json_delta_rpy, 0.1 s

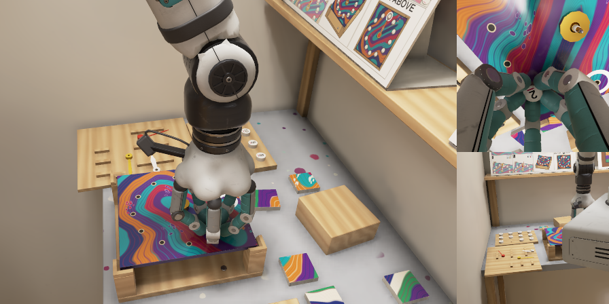R 315 -362 88, 0 0 -100, 62 -78 0, 17, tips 0 -18 145, 15 -6 147, 10 13 145, -10 13 146, -15 -5 146. Base. Camera -54 -497 510, 77 25 -59, 35 -94 5

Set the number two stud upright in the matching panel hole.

{"arm": {"position": {"x": 0.2, "y": 0.9, "z": -1.9}, "rotation": {"roll": 0.1, "pitch": 0.7, "yaw": 3.5}, "grip": 0.01}}
